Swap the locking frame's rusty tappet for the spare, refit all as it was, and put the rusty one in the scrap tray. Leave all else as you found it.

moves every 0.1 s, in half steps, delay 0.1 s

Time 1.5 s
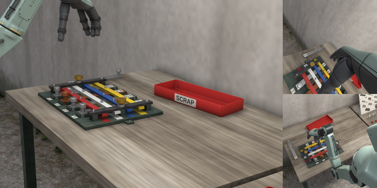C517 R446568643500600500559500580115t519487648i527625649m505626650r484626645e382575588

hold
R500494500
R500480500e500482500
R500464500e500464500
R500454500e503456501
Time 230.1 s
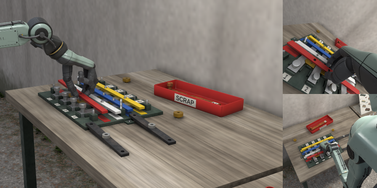C517 R451613623506600503585493553014t520539648i531572650m508572650r487551568e345555569

R497500503496500501500
R497504503496500501500
R498508501
R500510500
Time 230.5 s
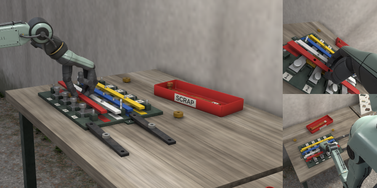C517 R451615623505600501585495553014t520539648i531572650m508572650r487551568e346555569

R500508500
hold
hold
hold
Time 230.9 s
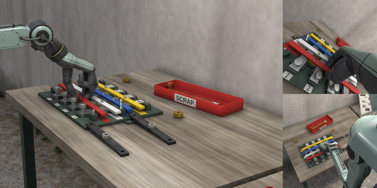C517 R451616623505600501585495553014t520539648i531572650m508572650r487551568e346555569

hold
hold
R500500500t501513496i499493498m500493497
Rt501500500i500499500m500499500
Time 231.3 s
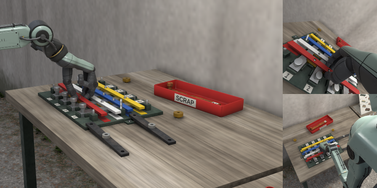C517 R451617623505600501585495553014t520539648i531572650m508572650r487551568e346555569

Rt500499500i500501500m500501500
hold
Ri500501500m500501500
Rt500500499i500502500m500502500
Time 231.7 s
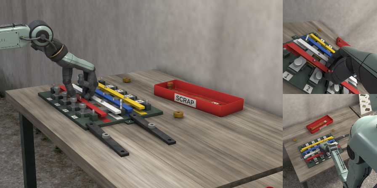C517 R451616623505600501585495553017t520537648i531573650m508573650r487551568e346555569

Rt500496500i500504500m500504500
Ri500504500m500504500
Rt500498500m500504500r500499503
Rr500499506
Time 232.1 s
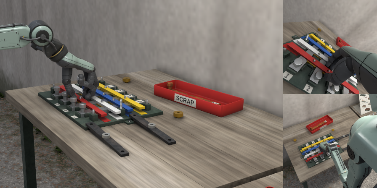C517 R451616623505600501585495553025t520534648i531578650m508578650r487551569e346555569

Ri500501500r500497508
Rt500500501r500499507
Rr500499505
Rr500500503
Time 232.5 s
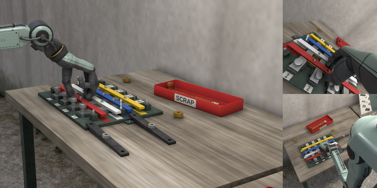C517 R451616623505600501585495553026t520534649i531579650m508579650r487548578e346555569

hold
R500490500
R500472500
R503458492t500497500i500503500m500502500
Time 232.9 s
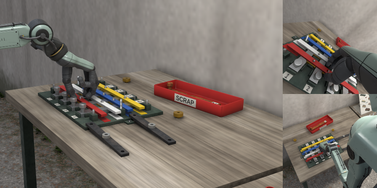C517 R451614623505600501585495553026t520534649i531579650m508579650r487548579e346555569

R506450478m500503500
R515460456501500502500
R527482431
R535496413501500502500
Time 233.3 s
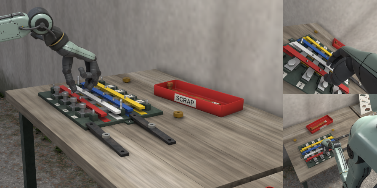C517 R454606614505600501585495553032t519531649i531582650m508582650r487548579e346556570

R539500403501502504500
R540502398
R539504397500502504500
R539502397
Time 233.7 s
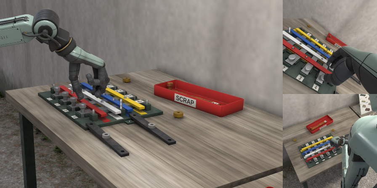C517 R463606592502600503585496552032t519531649i531582650m508582650r487548579e353556574

R539500397499502503500
R538502399501502504500
R538502399
R538510401499500503500
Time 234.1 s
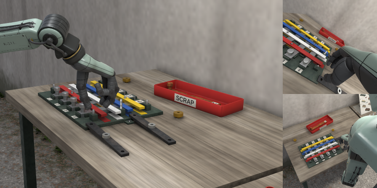C517 R471606569500600505586497551032t519531649i531582650m508582650r487548579e365556571

R536524406500502504500
R529536422
R521542444
R512532470
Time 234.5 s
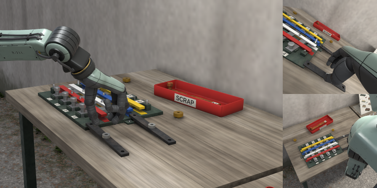C517 R478614552498600506586499551032t519531649i531582650m508582650r487548579e377554564

R504514488
hold
hold
hold
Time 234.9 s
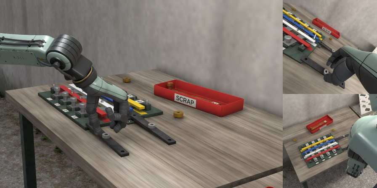C517 R478615550498600505586499551032t519531649i531582650m508582650r487548579e378553564

hold
R499514503
R499526503t500503500i500498500m500497500
R499530503t500507500i500495500m500494500
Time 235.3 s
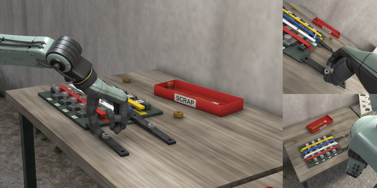C517 R478618551498600505586499551032t519531649i531582650m508582650r487548579e378553564

R499528503i500491500m500491500
R499518503t500505500i500495500m500494500
Rt500501499i500499499m500499499
Rt501512496i499496498m500496497r500500499
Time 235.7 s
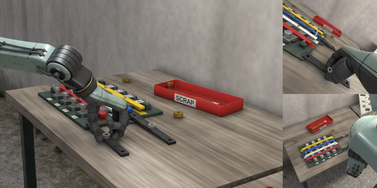C517 R478622551499600505586499551021t519535649i531576650m508575651r487548579e378553564

Rt502522493i498491497m500491496r500500497
Rt503529490i498487496m499487494r500500496
Rr500500496
R501492502r500500497
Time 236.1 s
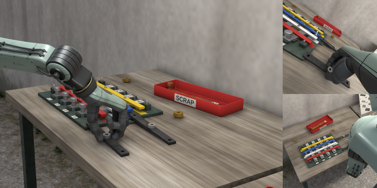C517 R478622551499600505586499551018t519538648i531575649m508575649r487548575e378553564

R501478502m500487495r500500497
R502454506500506500500i498487496r500501497
R503432514500514500500
R503426525500522500500r500501497
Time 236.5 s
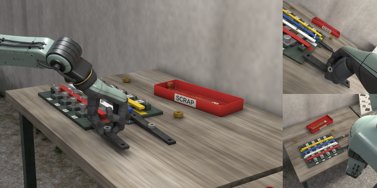C517 R478616552499600505588499548018t519538648i531575650m508575650r487549572e377554564

R504438531499528503500
R506462536499532503500r500501497
R508484538500536500500
R506496538500536500500
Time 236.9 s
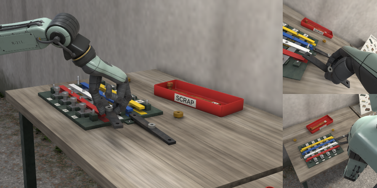C517 R480605560499600505597500523018t519538648i531575650m508575650r487550568e370555570

R506498536500534500500r500502499
R506498536498536501500
R506496538498536501500
R506496538499534498500
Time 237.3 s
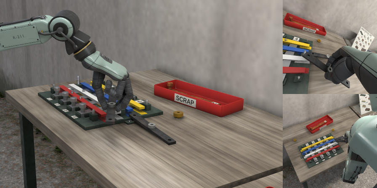C517 R481605568499600504600501496018t519538648i531575650m508575650r487552567e366556572

R506498538499534498500
R506496538500536500500
R506496538500536500500
R506496538498536501500
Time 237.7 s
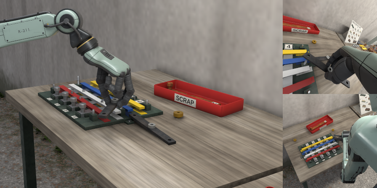C517 R483604577501600503595500469018t519538648i531575650m508575650r487552567e367556574

R506496538498534501500
R508496538500534500500
R506498538498536501500
R506496538498536501500
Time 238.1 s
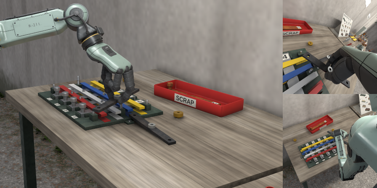C517 R484604585501600501583500444018t519538648i531575650m508575650r487552567e373555577

R506496538498536501500
R508496538498534501500
R508496538498534501500
R506498532500532500500
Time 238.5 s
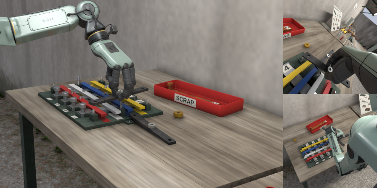C517 R486604593501600499565499424018t519538648i531575650m508575650r487552567e382552583

R504498526500524500500
R501504519498516501500
R501514508498510501500
R499516503
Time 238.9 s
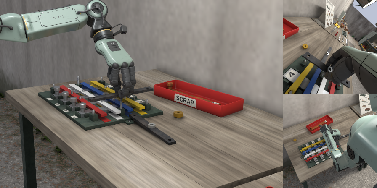C517 R487606598501600498553498415018t519538648i531575650m508575650r487552567e388550587

R500508500
R500500500
hold
hold
hold
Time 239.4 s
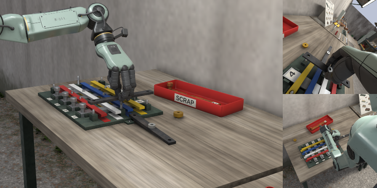C517 R487607598501600498553498415018t519538648i531575650m508575650r487552567e388550587

R498498501
R497502503
R498504505497500499500
R499506503
R500508500
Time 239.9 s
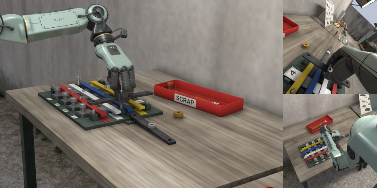C517 R486608598501600497553497415018t519538648i531575650m508575650r487552567e388550588

R500510500
R500508500
R500508500
R500510500
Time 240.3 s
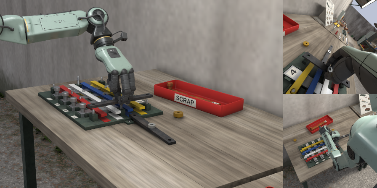C517 R486611598501600497553497415018t519538648i531575650m508575650r487552567e388550588

R500510500
R500508500
R500508500
R500508500
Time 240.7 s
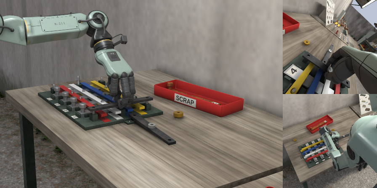C517 R486613598501600497553497415018t519538648i531575650m508575650r487552567e388550588

R500508500
hold
hold
hold
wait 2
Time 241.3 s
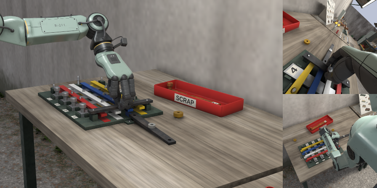C517 R486615598501600497553497415018t519538648i531575650m508575650r487552567e388550588

R500500500t502517495i499491498m499491497
Rt500504499i500498499m500498499
R500498500t500499500i500501500m500501500
hold
Ri500501500m500501500
Rt500499500i500501500m500501500
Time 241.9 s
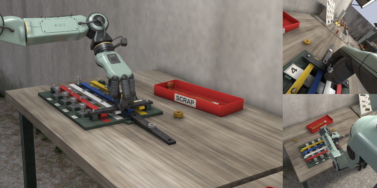C517 R486615598501600497553497415022t519536649i531577650m508577650r487552567e388550588

Rt500497500i500504500m500504500
Rt500494500i500505500m500504500r500498504
Ri500503500r500497508
Rt500498500r500497508
Rr500499507
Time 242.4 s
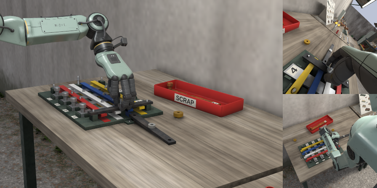C517 R486615598501600497553497415032t519530649i531581650m508581650r487549573e388550588

Rr500500505
Rr500500503
hold
hold
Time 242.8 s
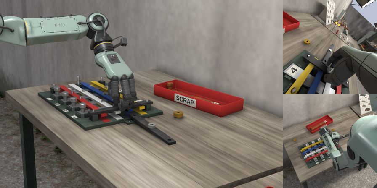C517 R486615598501600497553497415032t519531649i531581650m508581650r487549579e388550588

R500480500
R500460500
R503442497500494500500
R507436491501486502500
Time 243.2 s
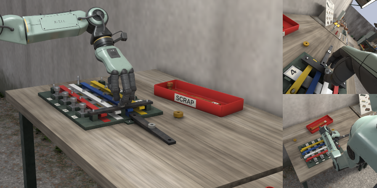C517 R487607598501600497555497416032t519531649i531581650m508581650r487549579e387551587

R513456484501476502500
R518486480501468502500
R519504477501464502500
R521512477502462499500
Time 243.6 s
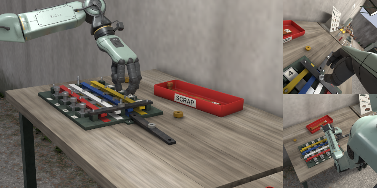C517 R490602594500600498572499431031t519531649i531581650m508581650r487549579e385552584

R521514477502462499500
R518514476502464499500
R520514475502464499500
R520514475502462499500
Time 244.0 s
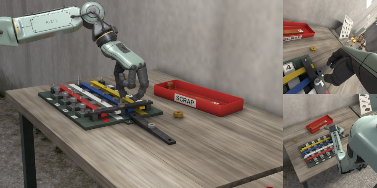C517 R495605589500600499589500454031t519531649i531581650m508581650r487549579e382553579

R521514477502462499500
R519514477502464499500
R518512476504464499500
R520514475504462499500
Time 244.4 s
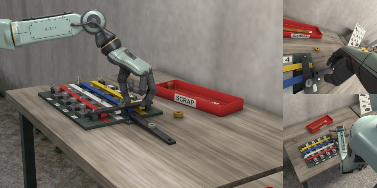C517 R499608584500600501598500482031t519531649i531581650m508581650r487549579e383553576

R520514475502462499500
R520512475502462499500
R521512477502464499500
R521512477502464499500
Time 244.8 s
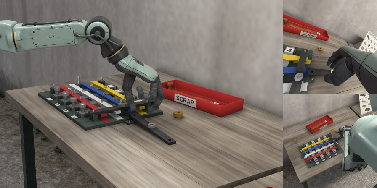C517 R504611578500600503599500511031t519531649i531581650m508581650r487549579e389551572

R518514476502462499500
R518514476504462499500
R519514477504464500500
R518512480503468501500
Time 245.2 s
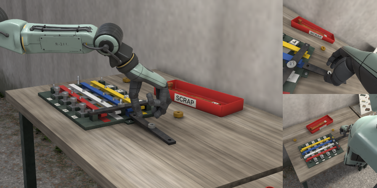C517 R508614573499600505592499539031t519531649i531581650m508581650r487549579e399547567

R515510483502474499500
R508508488500482500500
R502504495500492500500
hold
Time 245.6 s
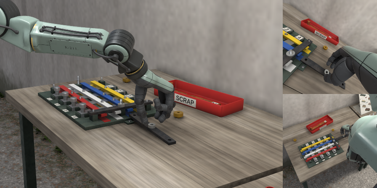C517 R510616571498600506586499551031t519531649i531581650m508581650r487549579e405543564

hold
hold
hold
R511500506
R522500513
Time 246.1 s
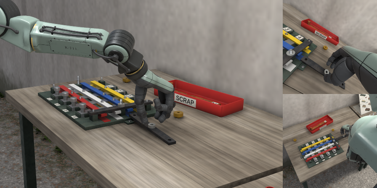C517 R511616571498600506586499551031t519531649i531581650m508581650r487549579e406543564

R527500515
R522504513
R514508508
R503512503
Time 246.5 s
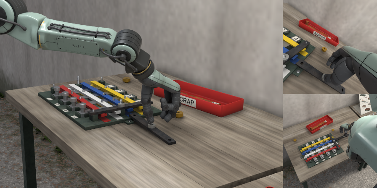C517 R516616574498600505586499551031t519531649i531581650m508581650r487549579e411540564

hold
R496508501
R496508501
R494508502t501499500
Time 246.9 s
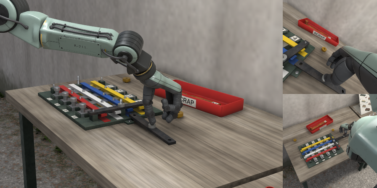C517 R516617574498600505586499551031t519531648i531581650m508581650r487549579e412540564

R493508503
R493508505t501498501
Rt502497501
R494506502
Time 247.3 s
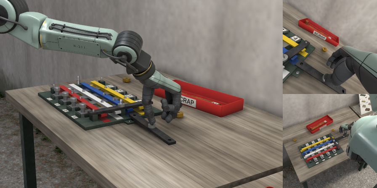C517 R515617574498600505586499551030t518532648i531581650m508581650r487549579e411540565

R496500500
R497494499
R498492501
Rt500501500
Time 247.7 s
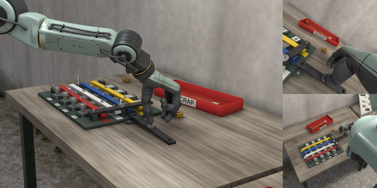C517 R515616574498600505586499551033t520530649i531581650m508581650r487549579e410541565

Rt499501500
hold
hold
R499494498
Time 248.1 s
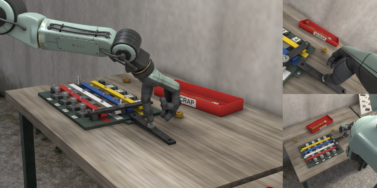C517 R515616574498600506586499551032t519530649i531581650m508581650r487549579e410541565

R496488495
R485490489
R474496484
R475506486
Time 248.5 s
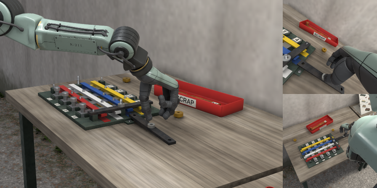C517 R512614572498600505586499551032t519530649i531581650m508581650r487549579e406543564

R486510491
R494508496500500500500
hold
R500500500
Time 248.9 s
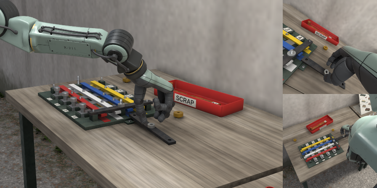C517 R510616571498600506586499551032t519530649i531581650m508581650r487549579e404544564

hold
hold
R500512500
R500526500t500503500i500498500m500497500
R500532500t500506500i500495500m500494500
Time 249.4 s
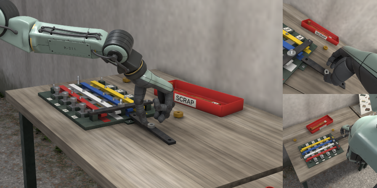C517 R510617571498600506586499551032t519531649i531581650m508581650r487549579e405543564

R500530500t500509500i500492500m500491500
R500518500t500505500i500495500m500494500
Rt500500499i500495500m500499499
Rt501512496i499496498m499494497r500500499
